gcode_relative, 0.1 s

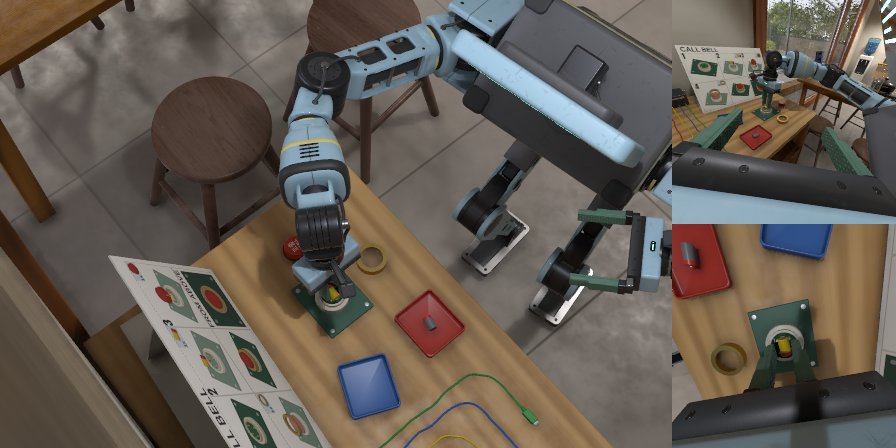R 644 -145 858, 2 13 -99, 99 -17 0, 22. L 395 165 1054, 46 -87 -20, -89 -44 -10, 110. Base. Camera 1127 283 2481, -32 -28 -90, -64 77 -1

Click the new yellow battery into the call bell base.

T1 G91 G1 X0.0 Y0.4 Z0.0 A-1.9 B0.2 C0.1 S0.2
